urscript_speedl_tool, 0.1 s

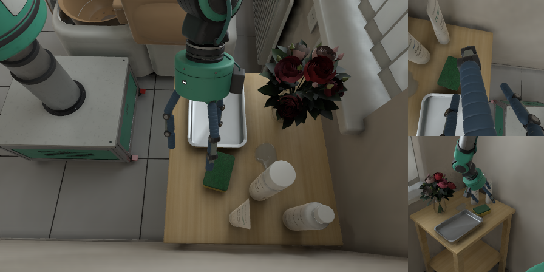R -2 506 172, -5 85 -53, -62 -44 -65, 102. Camera 655, 2 93 37, 100 -2 0

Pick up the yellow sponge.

speedl(in_tool([0.023, -0.167, 0.116, 0.21, 0.04, 1.27]), a=5)
rq_move(51)
